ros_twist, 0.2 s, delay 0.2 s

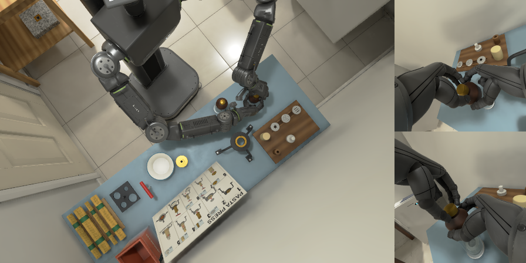R 560 139 127, -32 85 -42, 94 35 0, 46, tips 14 10 105, 21 68 105, 6 69 105, -8 36 47, -18 35 43. L 559 138 165, -1 -1 -100, -89 -46 1, 29, tips 13 -19 104, 20 -60 105, 5 -60 105, -9 -34 55, -18 -33 50. Base. Camera 525 -231 1255, -5 7 -100, 75 66 0

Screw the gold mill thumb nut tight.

right_twist: {linear: {x: 0.000, y: 0.001, z: -0.005}, angular: {x: 0.00, y: 0.00, z: 0.00}}
right_gripper: {position: 0.032}
right_thumb: {thumb_x: -0.005, thumb_y: -0.042, thumb_z: 0.015}
right_index: {index_x: 0.002, index_y: 0.021, index_z: 0.003}
right_middle: {middle_x: -0.001, middle_y: 0.021, middle_z: 0.008}
right_ring: {ring_x: 0.000, ring_y: 0.000, ring_z: 0.000}
right_little: {little_x: -0.002, little_y: 0.000, little_z: -0.005}
left_twist: {linear: {x: -0.002, y: 0.002, z: 0.000}, angular: {x: 0.00, y: 0.00, z: 0.00}}
left_gripper: {position: 0.028}
left_thumb: {thumb_x: 0.000, thumb_y: 0.000, thumb_z: 0.000}
left_index: {index_x: 0.000, index_y: 0.000, index_z: 0.000}
left_middle: {middle_x: 0.000, middle_y: 0.000, middle_z: 0.000}
left_ring: {ring_x: 0.000, ring_y: 0.000, ring_z: 0.000}
left_little: {little_x: 0.000, little_y: 0.000, little_z: 0.000}
cmd_vel: {linear: {x: 0.000, y: 0.000}, angular: {z: 0.00}}
